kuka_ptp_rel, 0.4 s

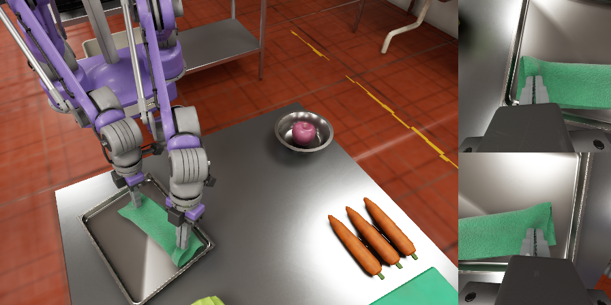R joints -14 26 121 -10 82 93, 477 -86 838, 3 -13 -99, -98 -20 -1, 2. L joints -12 46 105 12 70 -50, 643 -16 839, 17 -26 -95, -85 -53 0, 2. Torso joints 284. Camera 1007 -34 1576, -59 25 -77, 43 90 -4

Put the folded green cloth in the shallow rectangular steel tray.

R: PTP_REL {A1 -1.53, A2 0.72, A3 0.91, A4 -1.97, A5 0.79, A6 1.65}
R: GRIP(5.2)
L: PTP_REL {A1 1.00, A2 -0.61, A3 2.08, A4 1.97, A5 -0.52, A6 -1.48}
L: GRIP(5.3)
